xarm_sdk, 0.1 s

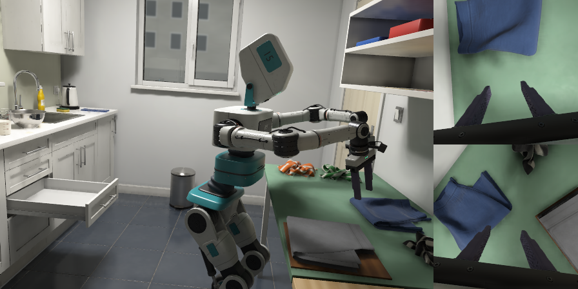R 594 -94 937, 20 23 -95, -43 -85 -30, 70. L 569 259 937, 18 8 -98, -81 -55 -20, 70. Base. Camera 603 -1514 1353, -41 89 -20, 90 43 7
right.set_servo_cartesian([594.2, -94.1, 937.0, -162.7, -4.2, -27.9])
right.set_gripper_position(467)
left.set_servo_cartesian([569.3, 259.3, 936.7, -168.4, -1.9, -56.2])
left.set_gripper_position(467)
base.move(0.0, 0.0, 0.0)

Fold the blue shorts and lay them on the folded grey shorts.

right.set_servo_cartesian([605.2, -87.2, 927.5, -163.9, -3.1, -35.7])
right.set_gripper_position(447)
left.set_servo_cartesian([569.4, 229.9, 927.2, -168.9, -1.7, -58.3])
left.set_gripper_position(447)
base.move(0.0, -0.1, 0.0)
